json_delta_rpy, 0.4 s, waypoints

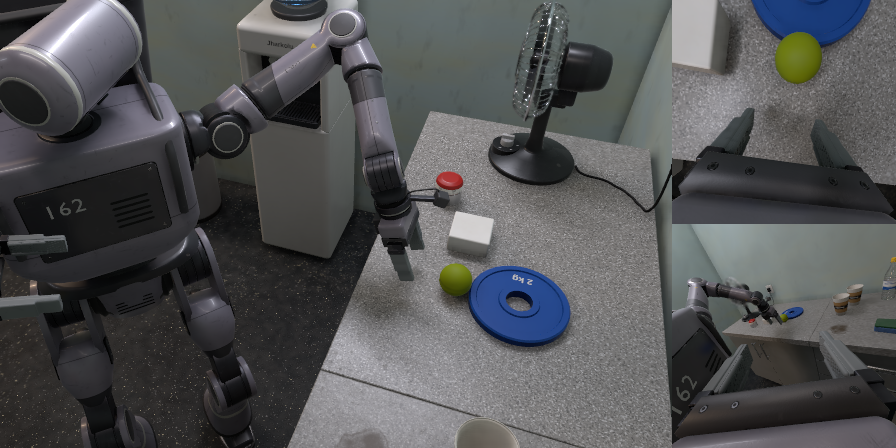R 314 -74 281, 20 97 -15, 97 -22 -12, 94. L 333 521 54, 24 22 -94, 71 -71 1, 80. Camera 989 41 888, -66 32 -68, 44 90 0

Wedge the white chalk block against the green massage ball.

{"right": {"position": {"x": -0.2, "y": -0.2, "z": 0.1}, "rotation": {"roll": 0.0, "pitch": -0.1, "yaw": 0.0}}, "left": {"position": {"x": -43.1, "y": 150.9, "z": 41.6}, "rotation": {"roll": -0.2, "pitch": -0.1, "yaw": 0.0}, "grip": 1.00}}
